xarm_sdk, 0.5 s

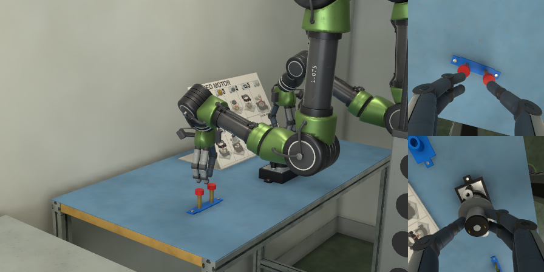R 425 -200 153, -1 1 -100, -97 26 1, 28, tips 0 -23 145, 12 22 146, -12 22 147. L 442 161 96, 0 -1 -100, 29 -96 1, 34, tips 0 26 145, 12 -25 147, -12 -25 147. Base. Camera -541 1368 646, 61 -74 -27, -77 -64 1
right.set_servo_cartesian([425.0, -200.0, 153.3, 179.5, 0.5, -105.0])
right.set_gripper_position(187)
right.move_thumb(0.0, -22.8, 145.0)
right.move_index(11.5, 22.0, 146.3)
right.move_middle(-11.5, 21.9, 146.5)
left.set_servo_cartesian([442.4, 161.2, 95.8, 179.4, 0.2, 17.0])
left.set_gripper_position(231)
left.move_thumb(0.0, 26.4, 145.3)
left.move_index(11.5, -24.9, 146.6)
left.move_middle(-11.5, -25.1, 146.6)
base.move(0.0, 0.0, 0.0)

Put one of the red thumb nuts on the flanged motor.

right.set_servo_cartesian([424.9, -200.0, 153.9, 179.5, 0.5, -105.0])
right.set_gripper_position(88)
right.move_thumb(0.0, -10.4, 141.4)
right.move_index(11.5, 12.0, 143.3)
right.move_middle(-11.5, 12.6, 144.3)
left.set_servo_cartesian([443.4, 187.4, 93.9, 180.0, 0.4, 21.2])
left.set_gripper_position(233)
left.move_thumb(0.0, 26.3, 145.6)
left.move_index(11.5, -25.1, 146.7)
left.move_middle(-11.5, -25.3, 146.7)
base.move(0.0, 0.1, 0.0)
